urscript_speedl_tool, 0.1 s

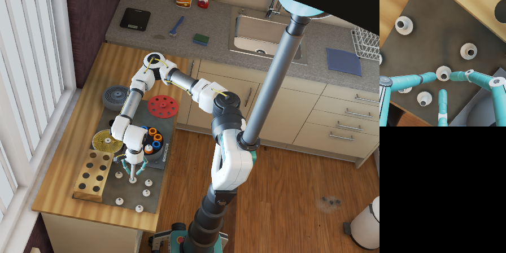R -36 1541 950, 0 100 0, 2 0 100, 27, tips 0 -19 199, 17 10 200, -17 10 200. Base. Camera 1610, 11 77 63, 99 -14 0

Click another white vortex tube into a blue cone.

speedl(in_tool([0.003, 0.007, 0.080, 0.00, 0.00, 0.00]), a=5)
rq_move(216)
set_thumb([0.000, 0.000, 0.000])
set_index([0.000, 0.000, 0.000])
set_middle([0.000, 0.000, 0.000])
set_base([0.000, 0.000, 0.00])
